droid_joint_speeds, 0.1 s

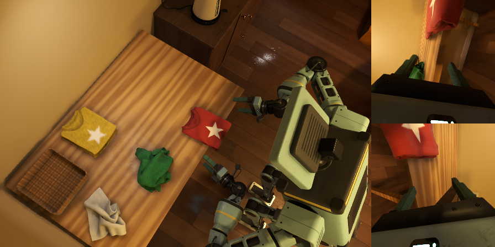R joints 113 57 -87 142 22 -76 -10, 519 -171 87, 84 19 -50, 49 11 86, 90. L joints 94 54 -96 138 -24 -71 3, 509 148 15, 94 -26 -23, -22 5 -97, 79. Torso joints 276. Base. Camera 517 583 1412, 12 -36 -92, -85 -53 10

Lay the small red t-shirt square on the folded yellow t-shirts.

[-0.37, 0.02, -0.15, 0.01, -0.80, 0.16, 0.18, 0.18, -0.07, -0.07, 0.00, -0.05, -0.09, -0.04, 0.05, 0.27, 0.000, 0.000, 0.000, 0.00]
